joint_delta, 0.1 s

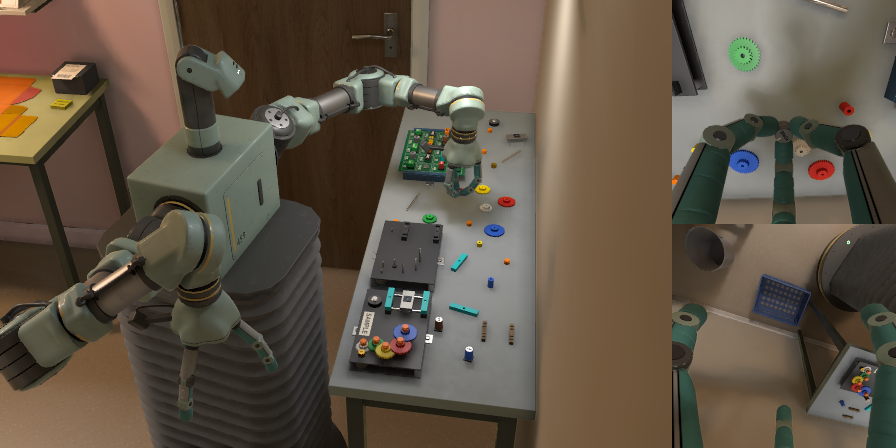R joints 170 77 -132 114 -134 164 54, 285 -443 321, 0 0 -100, 0 100 0, 142, tips 0 -82 147, 71 41 147, -71 41 147. L joints 58 77 -53 99 -138 122 107, 406 502 69, -3 1 -100, -63 78 3, 12, tips 0 14 146, 12 -7 146, -12 -7 146. Torso joints 344. Base. Camera 788 -1107 1164, -33 74 -59, 92 38 -4

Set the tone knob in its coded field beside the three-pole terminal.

R499500500500500500500500t500500500 L430599533485571445671488t500495498i495503497m506503497 B500500500
